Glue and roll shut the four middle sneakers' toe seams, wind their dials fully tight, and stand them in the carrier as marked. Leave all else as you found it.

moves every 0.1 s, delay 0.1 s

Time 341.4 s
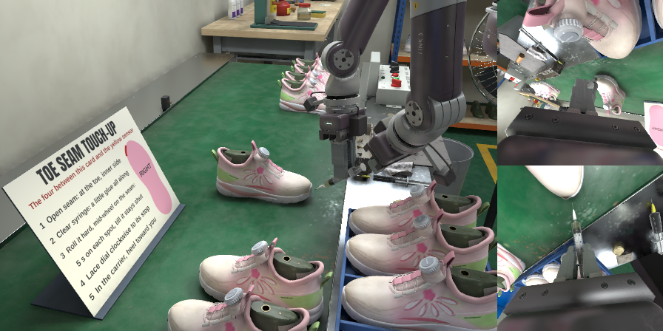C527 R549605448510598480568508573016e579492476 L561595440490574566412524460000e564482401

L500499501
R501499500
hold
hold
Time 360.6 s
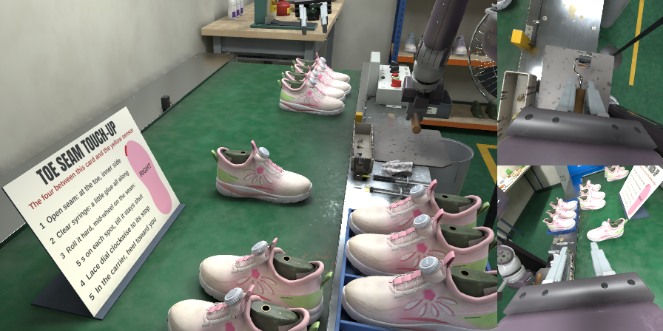C527 R540547535496550413401510510040e595495547 L616608538513587548597500474021e616492487

hold
hold
hold
hold
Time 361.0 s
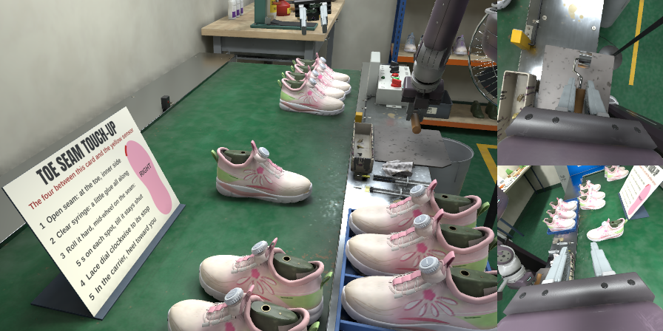C527 R540547535496550413401510510040e595495547 L616608538513587548597500474021e616492487

hold
hold
L491496498500494500500
L479493496499487499500
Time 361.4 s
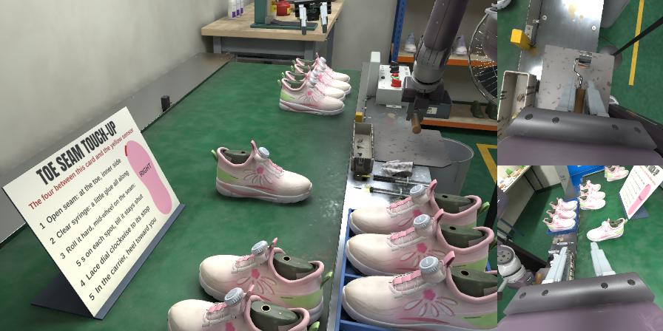C527 R540547535496550413401510510040e595495547 L616608538512587548597500475021e615492487

L464488492497477498500
L452484489496469497500
L445482484495463495500
L443481480496460495500
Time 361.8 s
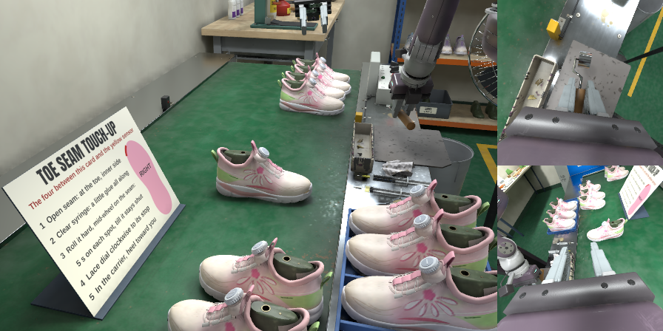C527 R540547535496550413401510510040e595495547 L599603535499589546599496511021e609486483

L445481476496459495500
L449482473497459494500
L452482470497458493500
L456482468498458493500
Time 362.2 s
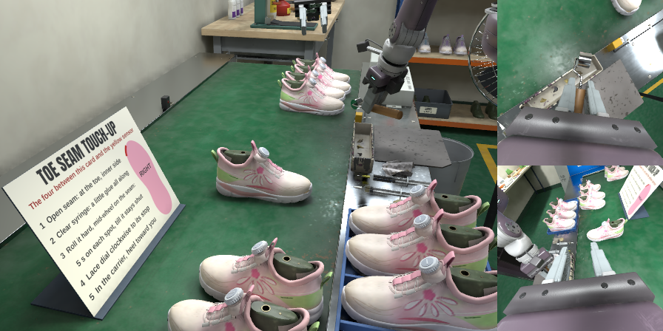C527 R540547535496550413401510510040e595495547 L576596524483592535575489566021e601480476

L460483466498459493500
L463484464498459493500
L468486464499459492500
L472487463499458492500
